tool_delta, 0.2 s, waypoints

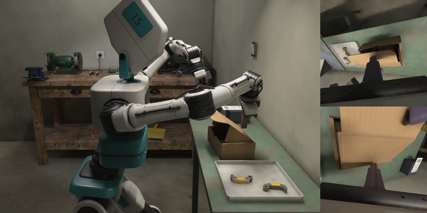R 358 442 1209, 9 86 50, -3 -50 87, 0. L 220 374 1230, 31 88 -35, 13 32 94, 0. Base. Camera 1418, 0 28 96, 100 1 0

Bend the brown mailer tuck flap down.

R501500501 L506507520500500500500 B500500500
